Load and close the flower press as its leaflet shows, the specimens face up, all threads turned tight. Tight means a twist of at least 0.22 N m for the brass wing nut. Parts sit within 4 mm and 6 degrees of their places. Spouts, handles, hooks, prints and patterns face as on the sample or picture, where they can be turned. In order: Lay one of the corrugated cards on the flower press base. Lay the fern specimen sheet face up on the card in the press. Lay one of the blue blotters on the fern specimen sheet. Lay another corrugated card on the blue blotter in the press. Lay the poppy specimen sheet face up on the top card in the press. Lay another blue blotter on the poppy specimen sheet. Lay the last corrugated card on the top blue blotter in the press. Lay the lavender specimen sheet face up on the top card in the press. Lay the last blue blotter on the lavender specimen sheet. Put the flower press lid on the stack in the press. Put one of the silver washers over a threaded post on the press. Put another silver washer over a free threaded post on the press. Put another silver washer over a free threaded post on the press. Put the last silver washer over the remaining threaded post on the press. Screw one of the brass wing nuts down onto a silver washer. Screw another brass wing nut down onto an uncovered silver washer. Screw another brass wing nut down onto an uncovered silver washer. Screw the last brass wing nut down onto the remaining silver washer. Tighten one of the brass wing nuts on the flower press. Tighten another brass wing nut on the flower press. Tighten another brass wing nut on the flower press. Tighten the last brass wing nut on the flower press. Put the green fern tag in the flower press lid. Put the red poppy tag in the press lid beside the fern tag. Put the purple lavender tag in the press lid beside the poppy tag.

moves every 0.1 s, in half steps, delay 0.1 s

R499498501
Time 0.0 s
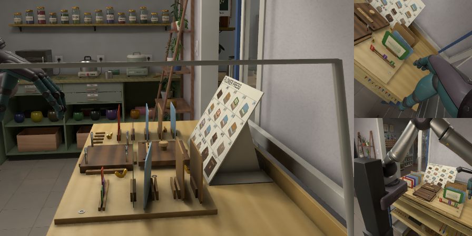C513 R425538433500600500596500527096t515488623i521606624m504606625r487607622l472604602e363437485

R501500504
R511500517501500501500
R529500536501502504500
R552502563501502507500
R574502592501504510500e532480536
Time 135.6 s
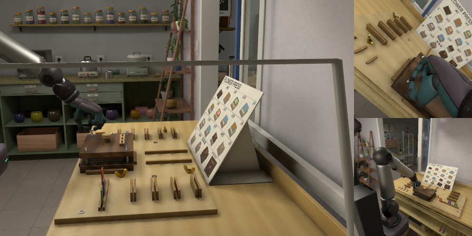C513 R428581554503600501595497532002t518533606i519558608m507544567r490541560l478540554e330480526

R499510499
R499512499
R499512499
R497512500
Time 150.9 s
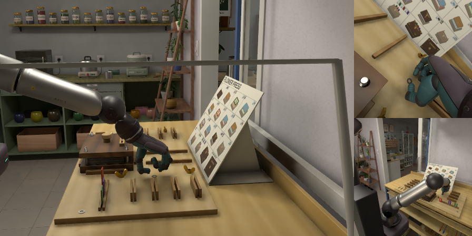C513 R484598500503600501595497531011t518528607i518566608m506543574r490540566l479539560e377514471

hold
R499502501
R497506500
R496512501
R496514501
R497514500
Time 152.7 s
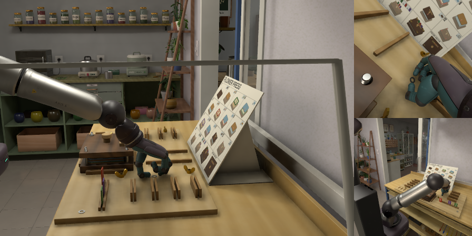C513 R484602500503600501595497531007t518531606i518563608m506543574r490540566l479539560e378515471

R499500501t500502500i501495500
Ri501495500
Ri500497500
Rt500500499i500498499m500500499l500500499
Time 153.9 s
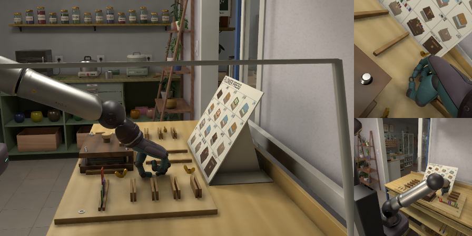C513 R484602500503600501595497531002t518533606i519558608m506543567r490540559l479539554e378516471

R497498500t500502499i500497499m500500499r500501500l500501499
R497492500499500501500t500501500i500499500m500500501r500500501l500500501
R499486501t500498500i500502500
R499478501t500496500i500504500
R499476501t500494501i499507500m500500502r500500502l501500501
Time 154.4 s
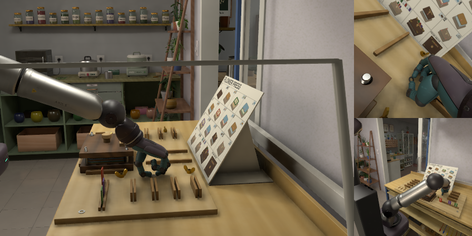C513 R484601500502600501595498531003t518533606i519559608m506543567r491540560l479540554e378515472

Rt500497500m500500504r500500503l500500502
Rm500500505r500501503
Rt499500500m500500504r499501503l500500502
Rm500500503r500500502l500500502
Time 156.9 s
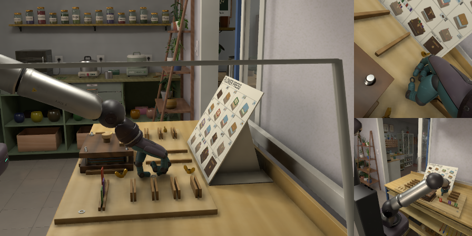C513 R484602500502600500595498531005t518532607i518562608m506543574r490540566l479539560e378515472

R497500500i500495500
Rt500501500i500495500
Rt500498499i500499499
Rt500501498i500498498m500500498r500500498l500501498
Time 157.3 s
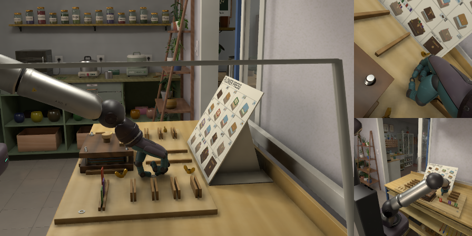C513 R484602500502600500595498531003t518533607i518558608m506543574r490540566l479539560e378515472

Rt500503498i500498498m500500497r500500497l500500497
Ri500497499m500500497
Rm500500497r500500497l501500497
R499500501i501496498m500500497r500500497
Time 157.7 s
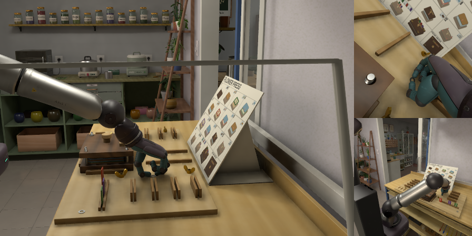C513 R483602500502600500595498531003t518533606i518559608m507543571r490540563l479539557e378515472

Rt500503498m500500497r500500497l501501498
Rm500500497r500500497l500500498
hold
R499498501m500500497r500501498l500501498
R497492503
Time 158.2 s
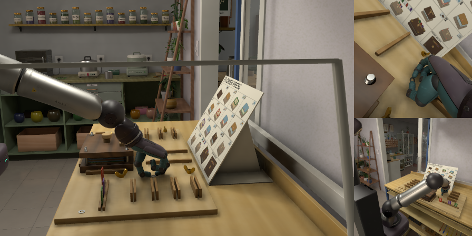C513 R483602500502600500595498531002t518533606i519559608m507543567r490540559l479539554e378515472

R493478504500494500500
R483454511500482500500m500501499r499501499l500501499
R470432521500468500500
R454414533501448499500
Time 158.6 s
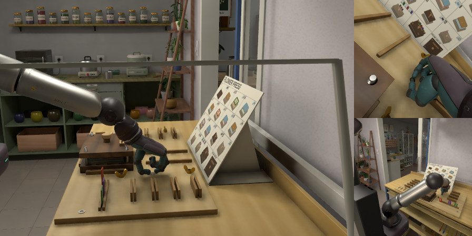C513 R482598501502600501593498536003t518533606i519559608m507544564r490542558l479541552e375514470

R441408545501432499500
R431416552501418499500
R427434553500414500500
R434460549501420501500e501548463
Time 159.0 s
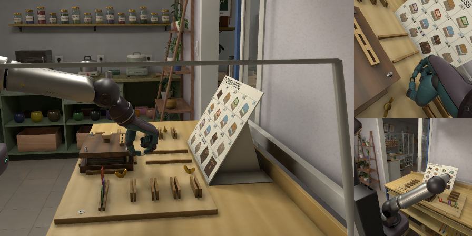C513 R473584509502600501573498568003t518533606i519559608m507544564r490542558l478541552e370518463

R442482541501434501500
R460496530503452500500
R474502519503470500500
R486502511
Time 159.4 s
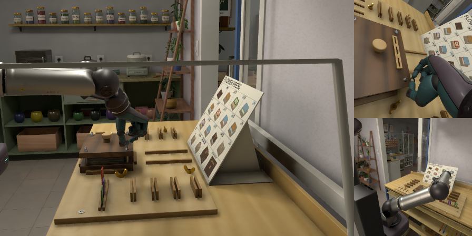C513 R464581515501600502545497589003t518533606i519559608m507544564r490542558l478541552e371524459

hold
hold
hold
hold
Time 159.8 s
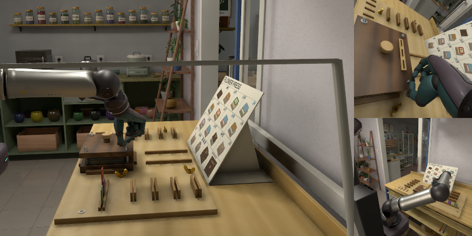C513 R463581516501600503541497591003t518533606i519559608m507544564r490542558l478541552e371525459

hold
R497502500
R496504501
R496508501
R497510500
R497512500
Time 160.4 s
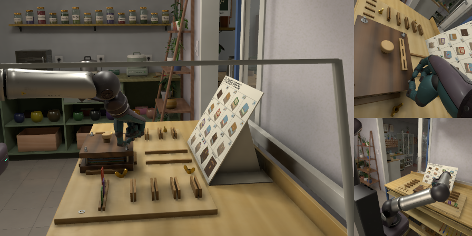C513 R463582516501600503541497591003t518533606i519559608m507544564r490542558l478541552e371525458

R497512500
R499512501
R499512501
R499514501499498499500
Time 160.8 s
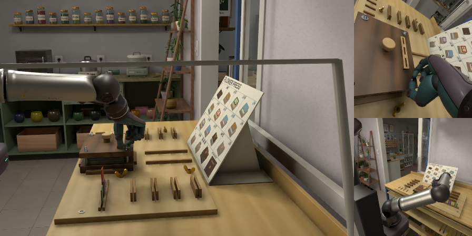C513 R463585515501600503541497591003t518533606i519559608m507544564r490542558l478541552e371526458

R499512501
hold
R499498501500500500500
hold
hold
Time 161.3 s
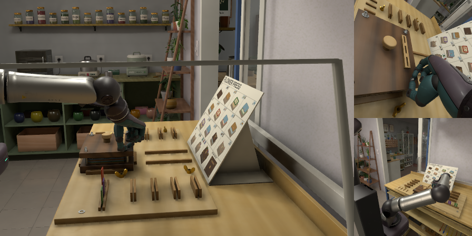C513 R463586515501600503541497591003t518533606i519559608m507544564r490542558l478541552e372526458

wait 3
Rt500502499i500496499
R497496500t500501500i500499500
R497492500t500499500i500501500
R499484501t500496501i500504500
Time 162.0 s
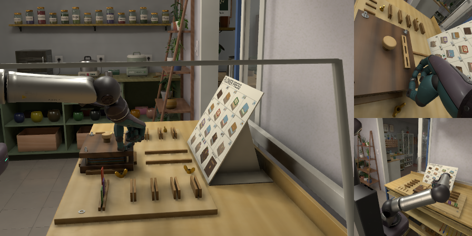C513 R463585515501600503541497591003t518533606i518559608m507544564r490542558l478541552e372526458

R499474501t500494501i500506500
R497466503t500496500i499505500m500499504r500499503l500498502
R496472501m500500506r500499504l501498503
R497482500m500500506l500499506
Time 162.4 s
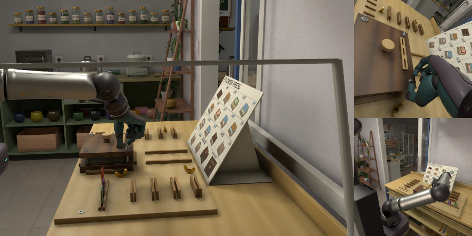C513 R463581516501600503541497591011t518528607i518565608m507544566r490541559l478540553e371524459

Ri500501500m500500506r500500502l500499504
Rr500500502l500500504
Rr500500502
Rm500500501r500500502
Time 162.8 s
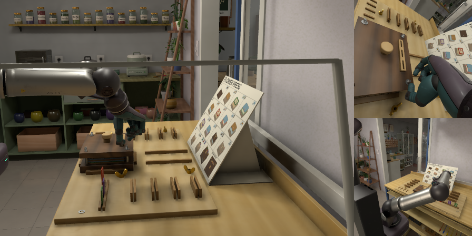C513 R463580515501600503540497591011t518528606i518566608m507544573r490541563l478539559e371524459

R494500494500506500500r500500502
R491500479500516500500r500500502
R481502449499534501500
R471504412499554501500
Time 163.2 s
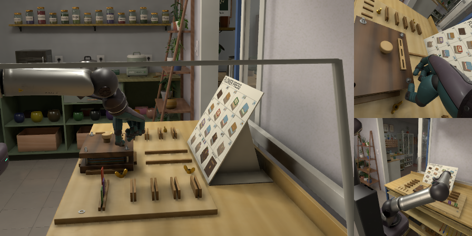C513 R462580512501600503548497588011t518528606i518566608m507543574r490541565l478539559e368522458

R462506379500576500500
R454508356500592500500
R450510343500600500500e383424528
R447510338500604500500e400420549
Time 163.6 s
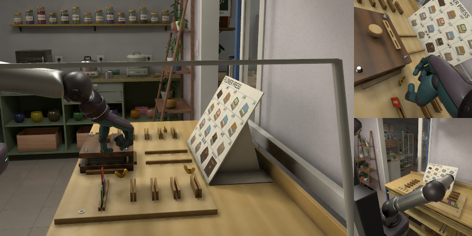C513 R456582490502600502582498557011t518528606i518566608m507543574r490541566l478539559e349511459

R447512335500606500500e425418566
R447510335499606499500e453418584
R451516342497602500500e484428587
R455528355497592500500e514442578
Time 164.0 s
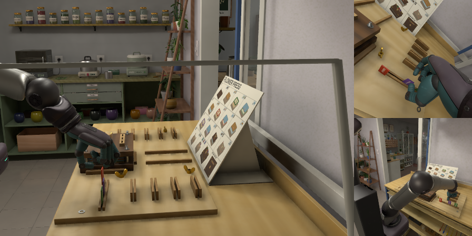C513 R448584463502600501600498501011t518528606i518566608m507543574r490541566l478539559e339499470

R463544383497576500500
R472562416499554499500
R483566450499532499500
R491558476499516501500
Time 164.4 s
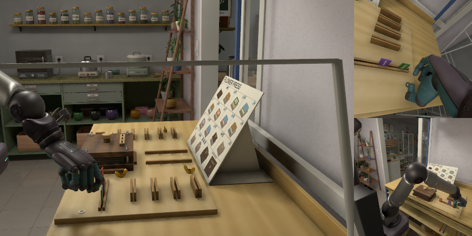C513 R444593447503600500594498465011t518528606i518566608m507543574r490541566l478539559e345494477

R496540493499506501500
hold
R499508501
R499502501
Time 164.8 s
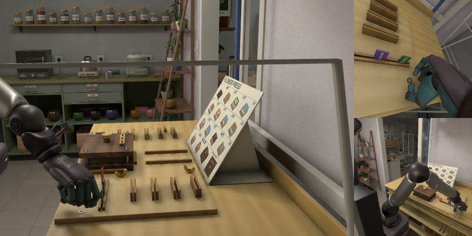C513 R443598446502600499593498463011t518528606i518566608m507543574r490541566l478539559e348495477

hold
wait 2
R499502501
R500504500
R500506500
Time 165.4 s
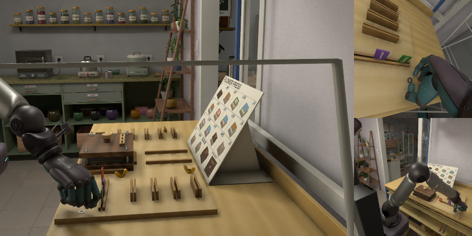C513 R443599446502600499593498463011t518528606i518566608m507543574r490541566l478539559e349495477

R501508501
R501510501
R500512503
R499514501
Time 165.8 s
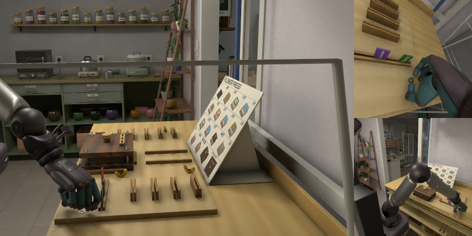C513 R444601446502600499593498463011t518528606i518566608m507543574r490541566l478539559e350496477

R497512500
R497508500
R499498501
hold
hold
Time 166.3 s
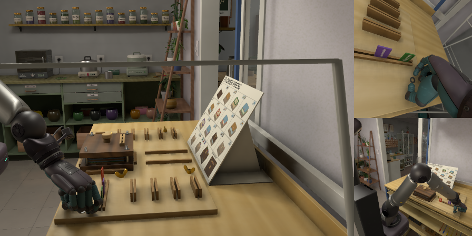C513 R444602446502600499593498463011t518528606i518566608m507543574r490541566l478539559e350496476

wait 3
Rt500502500i500498500
Rt500505500i500495500
R497500500
R497502500i501495500
Rt500502500i501495500
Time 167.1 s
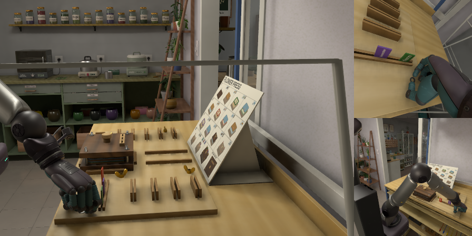C513 R444602446502600499593498463004t518533606i518561608m507543574r490541566l478539559e350496476

Ri501495500
R499502501t500498500i500499500
Rt500501498i500498498m500500499r500500499l501500499
Rt500502498i500498498m500500497r500500497l501500497
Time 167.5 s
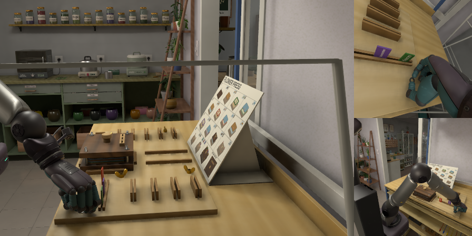C513 R444602446502600499593498463004t518532606i519559607m507544574r490541566l478539559e351496476

Rt500504499i500496499
Rt500503499m500500497r500500497
Rm500500497r500500497l500500498
Rm500500497l500500498
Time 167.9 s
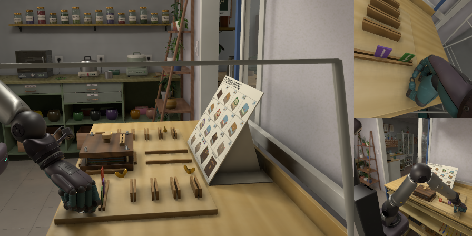C513 R444602446502600499593498463003t518533606i518559608m507544570r490541562l479540556e350496476

Rm500500497r500500497l500501498
hold
R497500503m500500497r500501498l500501498
R497490503
R497474508500498500500
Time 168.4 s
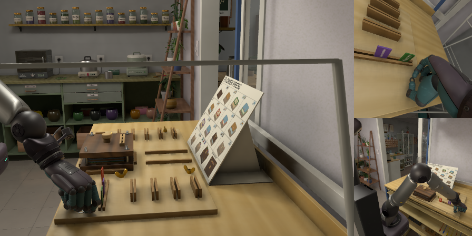C513 R444602446502600499593498463003t518533606i518559608m507544566r490541559l478541553e350496477

R495442518500496500500i501496498m500501499r500501499
R492416535500490500500t500501499i500497498m500501500r500501500
R489402563500484500500m500500502r500500501l501500501
R484406590500476500500
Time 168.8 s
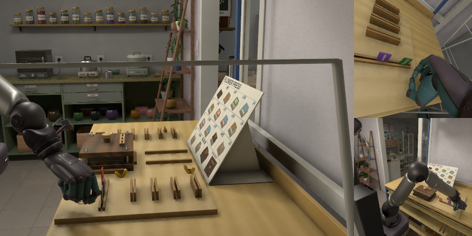C513 R443593449502600499594498466003t518533606i518559608m507544565r490542558l478541553e344492480

R480430621500468500500m500500502r500500502
R477456644500460500500r500500501l500499501
R474480661500456500500t500502499i501497498e451484527
R472492668500454500500i501496498
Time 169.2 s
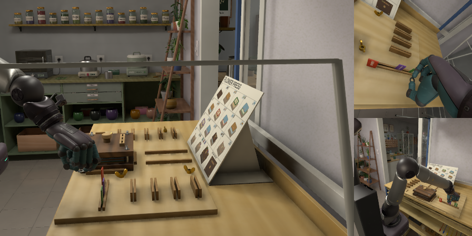C513 R440581469502600499599498483003t518533606i518559608m507544567r490542560l479540554e334488487

R471496672501454499500m500500499r500500499l500501499
R472496668501454499500t500504498i501495498r500501498
R475498654503458500500m500500498l500501498
R479500631501464501500
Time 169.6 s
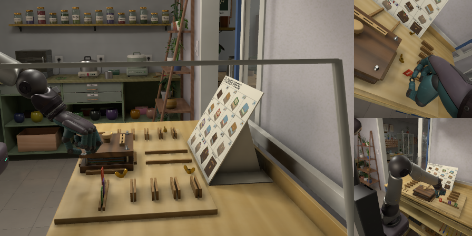C513 R435581496503600500600497509003t518533607i519559608m507544566r490542559l478541553e330486491

R484504593501474501500
R489504558501484499500
R494504528501492499500
hold
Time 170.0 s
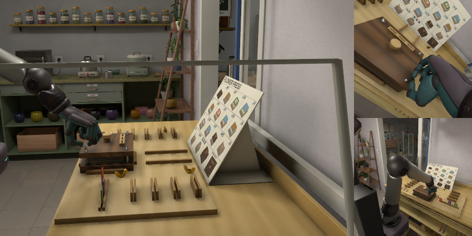C513 R433581511503600500597497523003t518533607i519559608m507544565r490542558l478541552e329486491

R498500504
hold
hold
hold
hold
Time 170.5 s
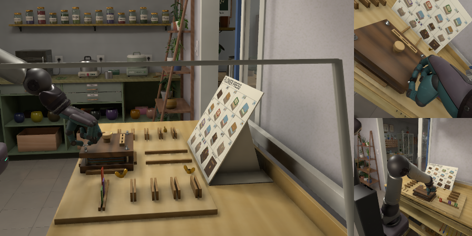C513 R433581512503600501597497524003t518533607i519559608m507544565r490542558l478541552e330486491

hold
R499500499
hold
hold
R500500500
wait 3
R499500499500498500500
hold
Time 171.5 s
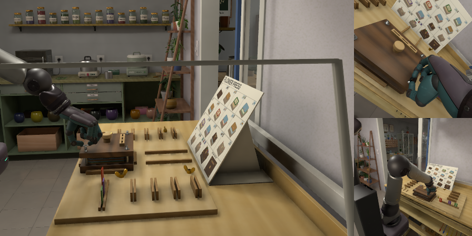C513 R433582512503600501597497524003t518533607i519559608m507544565r490542558l478541552e330486491

R500504497
R499508499
R500512500
R500512500
